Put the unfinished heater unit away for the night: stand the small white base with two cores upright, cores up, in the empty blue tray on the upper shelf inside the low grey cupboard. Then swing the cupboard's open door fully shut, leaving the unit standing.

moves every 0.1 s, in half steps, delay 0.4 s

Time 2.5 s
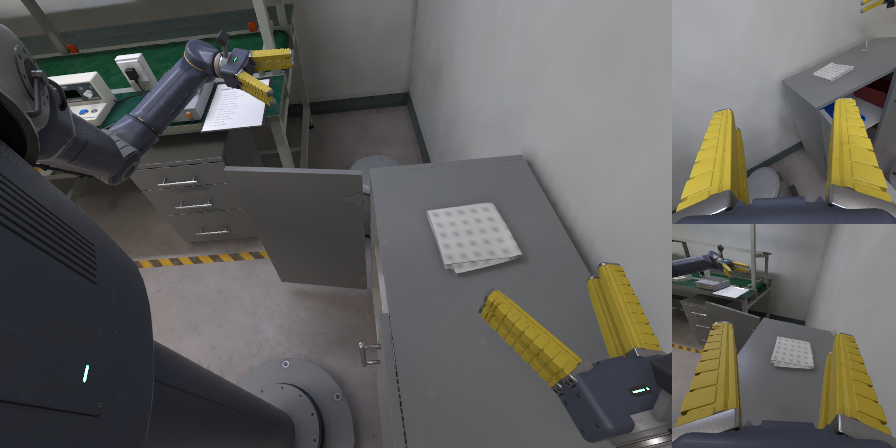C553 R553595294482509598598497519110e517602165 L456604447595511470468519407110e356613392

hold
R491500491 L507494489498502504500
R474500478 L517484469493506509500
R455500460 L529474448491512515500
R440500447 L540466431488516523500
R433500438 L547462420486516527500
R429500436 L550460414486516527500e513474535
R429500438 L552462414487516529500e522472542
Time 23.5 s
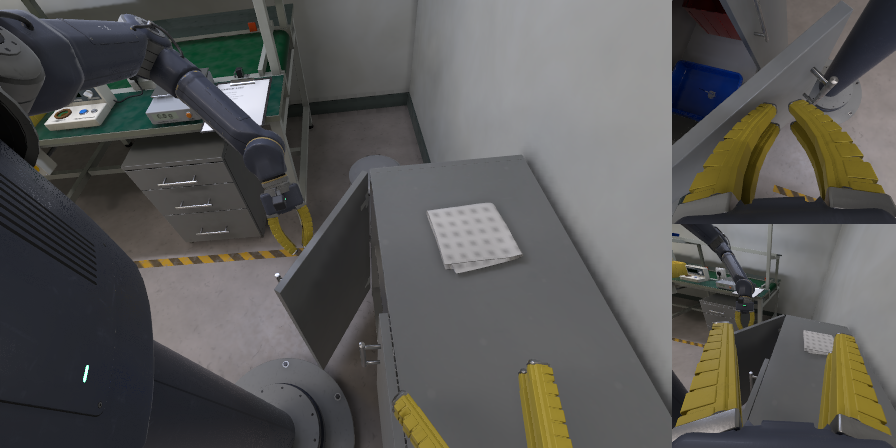C553 R523595268482509598598497519110e493591134 L463663355524576440407500463014e387573431

L544500482500494500500
L544500484500494500500
L541500486
L537500487502496500500
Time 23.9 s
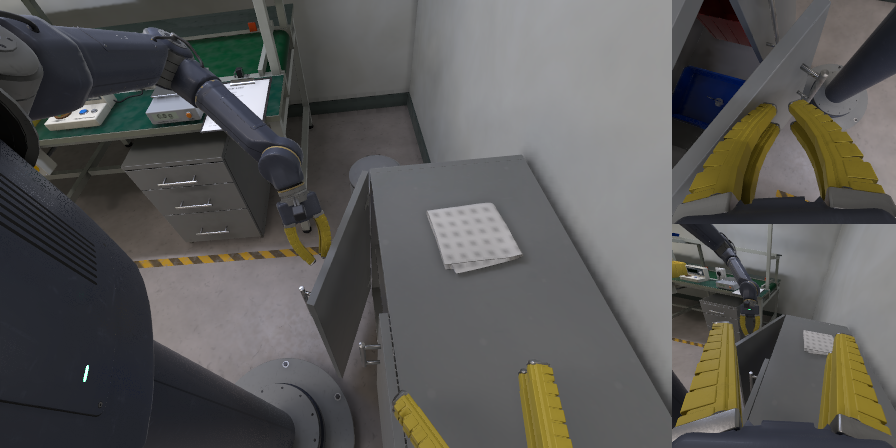C553 R523595268482509598598497519110e493591134 L473663348525577441408500460014e397579429

L535500491502494500500
L533500493500494498500
L531500495500494498500
L527500494500494500500
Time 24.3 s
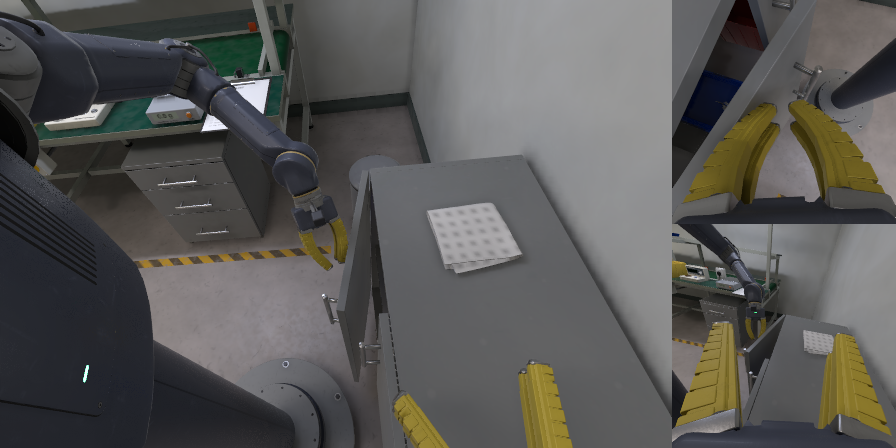C553 R523595268482509598598497519110e493591134 L483663344527577442410499457014e404584427

L524500496
L522500496500496500500
L518500498502496500500
L510498499
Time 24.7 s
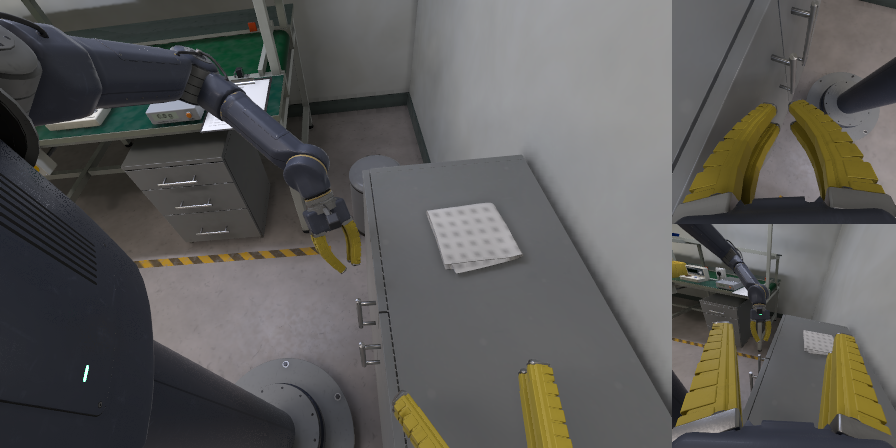C553 R523595268482509598598497519110e493591134 L490663342530577444412500453014e409587425

L488490499500498500500
L460478499
L440456499
L434434496500500500540
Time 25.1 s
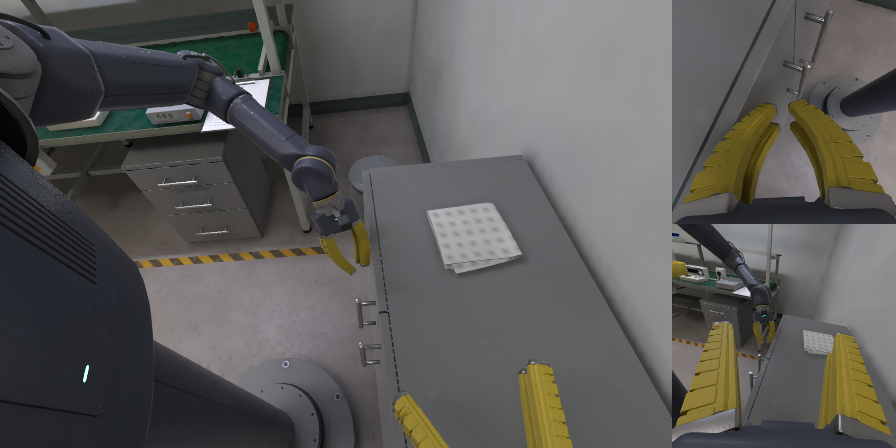C553 R523595268482509598598497519110e493591134 L495663341531577445413500450014e412589423

L446418497500500500540
L462416499500502500540
L476432498498502500540
L484456497498500500540
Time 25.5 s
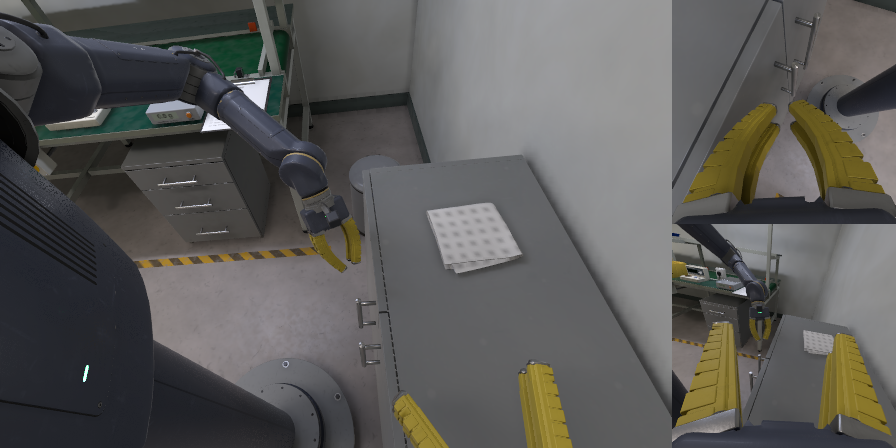C553 R523595268482509598598497519110e493591134 L488658341532577445414500449014e406586426

L494478499500500500540
L500494500500502502540
L500500500498502502540
L500500500498500500540
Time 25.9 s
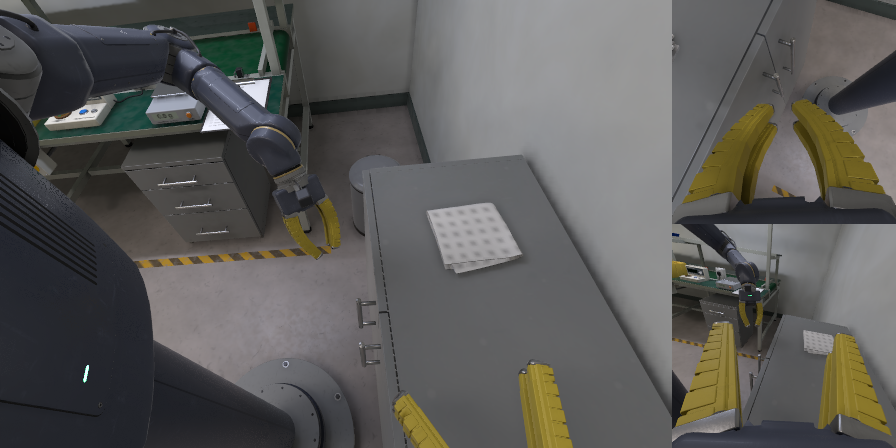C553 R523595268482509598598497519110e493591134 L479641341532577445414500450028e398577430

L500500500500500500528
hold
hold
hold
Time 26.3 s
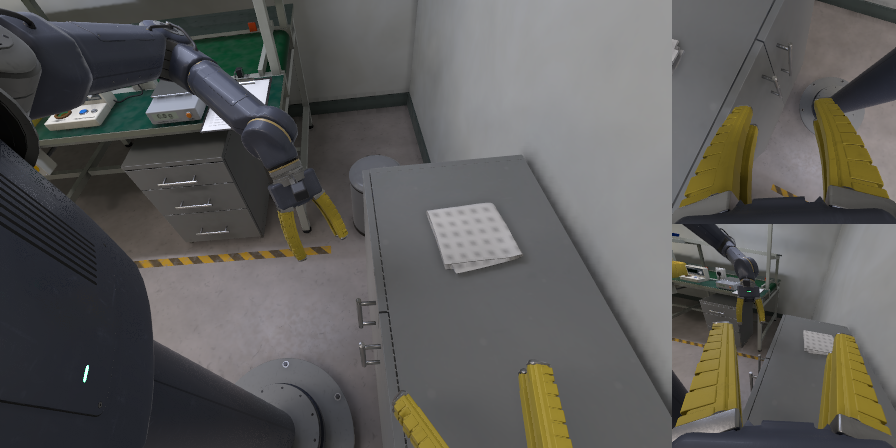C553 R523595268482509598598497519110e493591134 L478638340531577445413500450082e397575431

hold
hold
hold
hold
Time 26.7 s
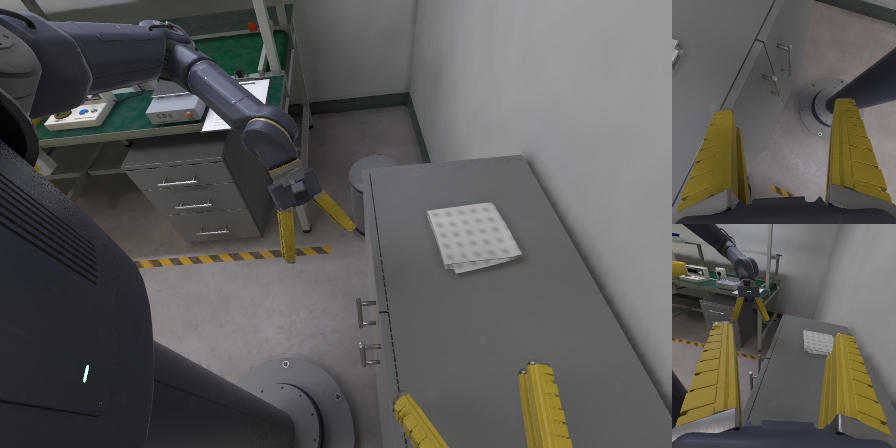C553 R523595268482509598598497519110e493591134 L478638340531577445413500450110e397575431

hold
hold
hold
hold
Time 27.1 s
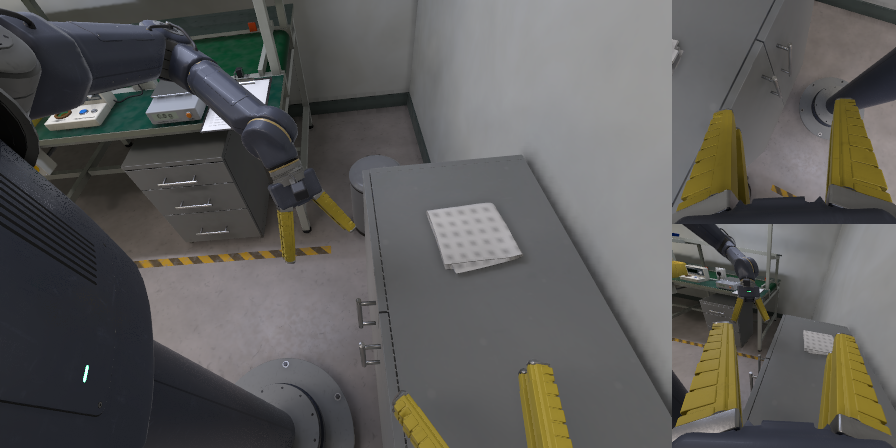C553 R523595268482509598598497519110e493591134 L478638340531577445413500450110e397575431

hold
hold
hold
hold
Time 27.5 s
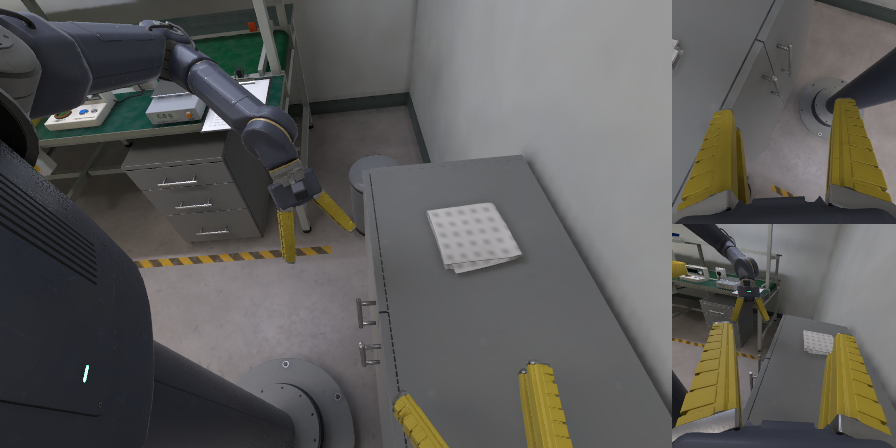C553 R523595268482509598598497519110e493591134 L478638340531577445413500450110e397575431

done
